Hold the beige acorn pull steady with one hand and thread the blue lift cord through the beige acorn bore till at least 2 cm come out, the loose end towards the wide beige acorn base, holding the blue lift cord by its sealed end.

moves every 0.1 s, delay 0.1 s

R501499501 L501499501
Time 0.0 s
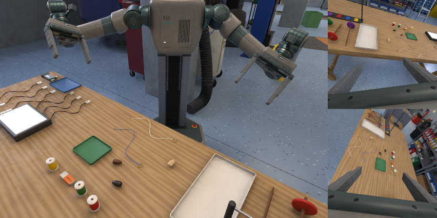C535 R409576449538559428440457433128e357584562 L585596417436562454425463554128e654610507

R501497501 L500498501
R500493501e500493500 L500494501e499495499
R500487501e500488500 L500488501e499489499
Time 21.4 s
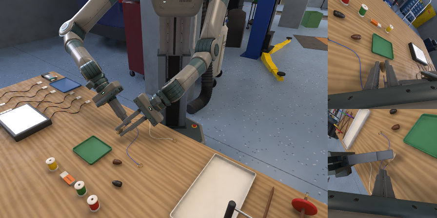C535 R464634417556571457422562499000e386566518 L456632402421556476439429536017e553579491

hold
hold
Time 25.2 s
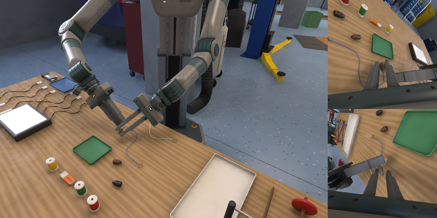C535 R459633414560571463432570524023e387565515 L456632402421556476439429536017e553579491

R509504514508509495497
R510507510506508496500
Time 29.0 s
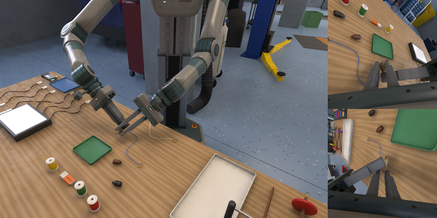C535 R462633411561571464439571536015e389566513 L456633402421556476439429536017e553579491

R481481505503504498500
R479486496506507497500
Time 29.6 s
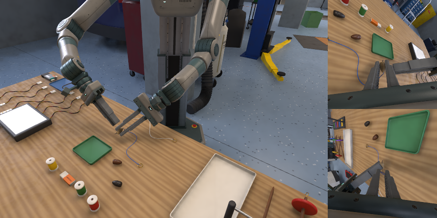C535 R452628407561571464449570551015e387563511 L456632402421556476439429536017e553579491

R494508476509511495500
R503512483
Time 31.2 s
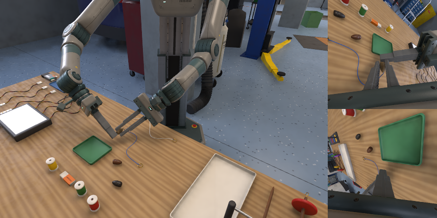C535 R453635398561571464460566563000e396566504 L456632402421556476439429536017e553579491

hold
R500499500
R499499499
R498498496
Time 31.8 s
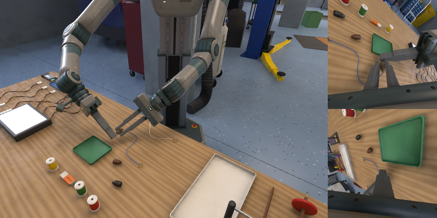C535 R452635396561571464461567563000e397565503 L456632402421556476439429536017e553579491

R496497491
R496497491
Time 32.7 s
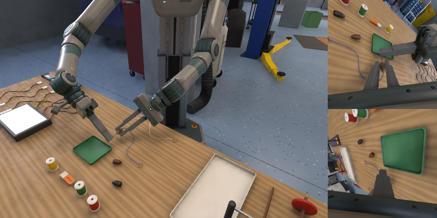C535 R450634393561571464461566563000e399565500 L456632402421556476439429536017e553579491

R501499501500500500507
hold
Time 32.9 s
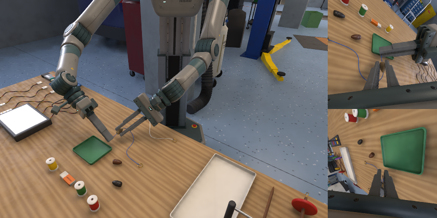C535 R451634393561571464461566563009e399565499 L456633402421556476439429536017e553579491

R501498501
R500497501499500501509
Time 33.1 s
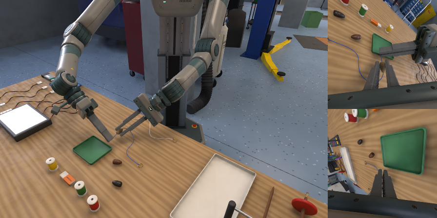C535 R451634393561571464461566563004e399565499 L456633402421556476439429536017e553579491

R499496501
R495493501500500500509 L501498502499501499500
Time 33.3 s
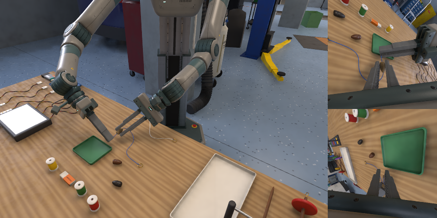C535 R450634392560571463460567563013e399564500 L456633402421556476439429536017e553579491

R490487502500500500500 L501499502497502497500
R483476502500500500508 L500500502495504495500
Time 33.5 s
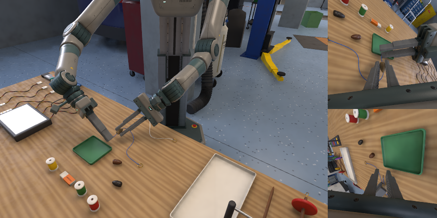C535 R449633393560571464460567563022e398564500 L456633402421556476439430538017e553579491

R477465503 L500501502492506491500
R474456504500500500507 L500502503489508488500e494493495
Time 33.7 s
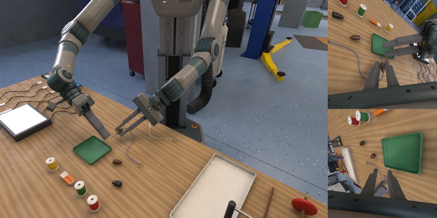C535 R446628393560571463460567563030e395561501 L456633402422558476437434542017e553579490

R474451505 L499502504487510486500
R477454504 L499503504486511485500
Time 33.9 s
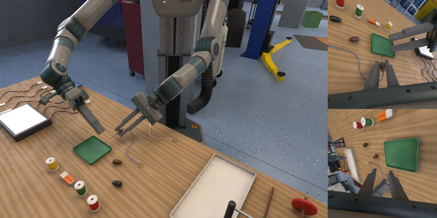C535 R441621393560571463460566563037e391558502 L456634403426562475435442549017e553578490

R482461504 L499502504485511484500
R489474503 L500503504485511484500
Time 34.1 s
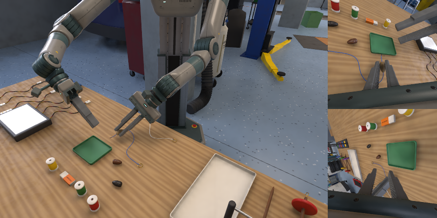C535 R438614394560571463460567563037e387555503 L455634403430566475434452558017e552577489

R495485503 L500503503485511484500
R498493501500500500503 L500503503486511485500
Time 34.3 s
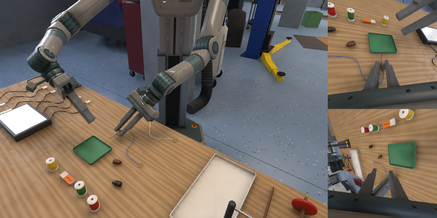C535 R436611394560571463460566563037e386553503 L455635404434570473434463565017e552577489

R500496501 L500503503486511485500e497490491
L500504504486511485500
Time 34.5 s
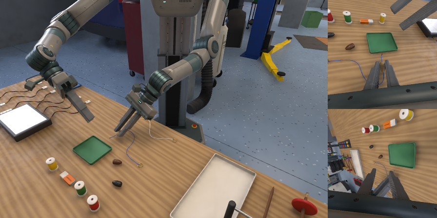C535 R436611394560571463460566563040e386553503 L455636404438574471435474572017e552576488

L500504504486511485500e499489490
L500504503487510486500e498488490
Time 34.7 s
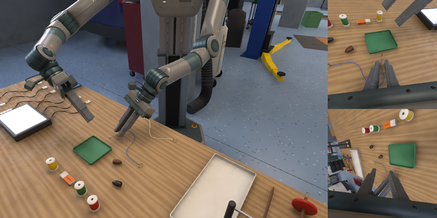C535 R436611394560571463460566563040e386553503 L455637404443576469438485577017e552575487

L500504503490508489500e498488490
L501505502493506492500e496491493
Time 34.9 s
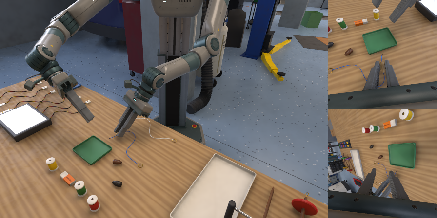C535 R436611394560571463460566563040e386553503 L454638404447578467441495581017e552573485

L501506502e495493497
L501507502e494496499
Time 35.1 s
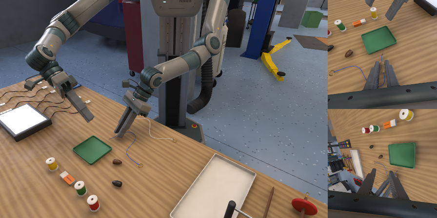C535 R436611394560571463460566563040e386553503 L454639404449579466443499582017e552572484

L501505502e494497500
L501503502e495498500
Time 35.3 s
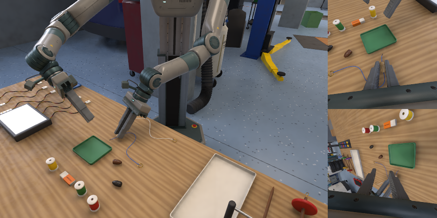C535 R436611394560571463460566563040e386553503 L454640404449579466444500583017e552572484

Le495498500
L501501502500500500515
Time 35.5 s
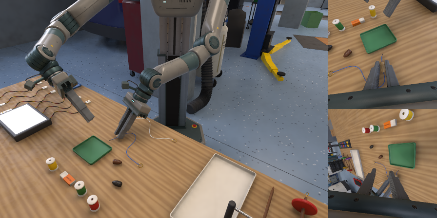C535 R436611394560571463460566563040e386553503 L454640404449579465444500583017e552572484

R501499501
hold
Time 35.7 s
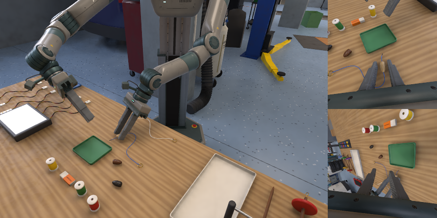C535 R436611394560571463460566563040e386553503 L454641405449579466444500583032e551572485

hold
L502496502
L503494503
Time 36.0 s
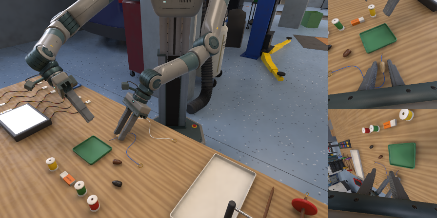C535 R436611394560571463460566563040e386553503 L454641405449579466444500583032e551572485

L505491504
L508486505
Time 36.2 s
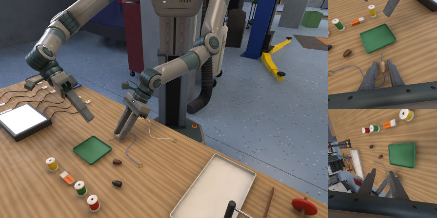C535 R436611394560571463460566563040e386553503 L455640405449579466444500583032e552573485

L510479504499500500506
L512472500
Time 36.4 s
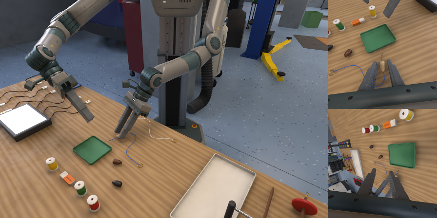C535 R436611394560571463460566563040e386553503 L456638405449579466444500583032e555573484

L512465495500500500510
L512460490
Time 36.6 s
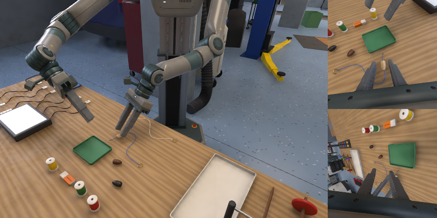C535 R436611394560571463460566563040e386553503 L457634405449579465444500583044e558573483

L511462489
L508468490
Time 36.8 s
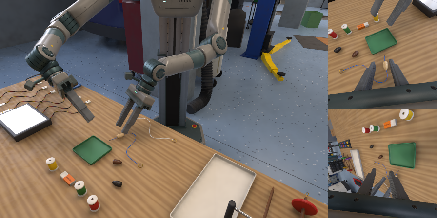C535 R436611394560571463460566563040e386553503 L459627403449579465444500583043e560571481

L506478494
L504486497
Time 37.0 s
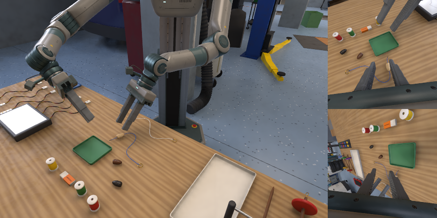C535 R436611394560571463460566563040e386553503 L460623402449579465444500583043e561569479

hold
hold
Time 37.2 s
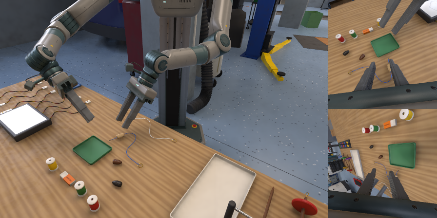C535 R436611394560571463460566563040e386553503 L461621401449579465444500583043e561569479

hold
hold
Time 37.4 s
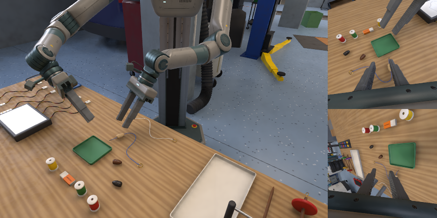C535 R436611394560571463460566563040e386553503 L461621401449579466444500583043e561569479

hold
hold
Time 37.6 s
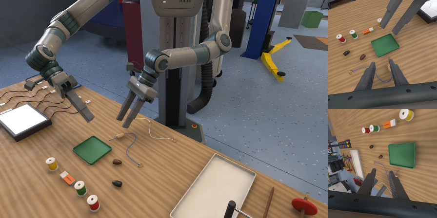C535 R436611394560571463460566563040e386553503 L461621401449579466444500583043e561569479

hold
hold
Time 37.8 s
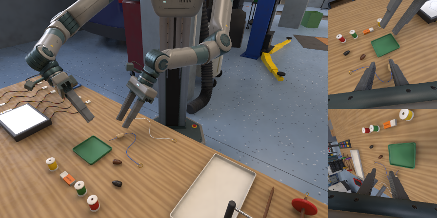C535 R436611394560571463460566563040e386553503 L461621401449579465444500583043e561569479

hold
hold
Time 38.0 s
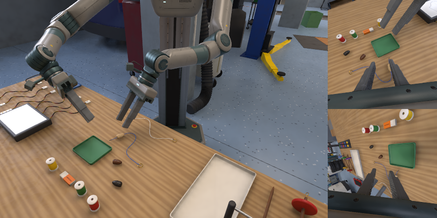C535 R436611394560571463460566563040e386553503 L461621401449579465444500583043e561569479

done
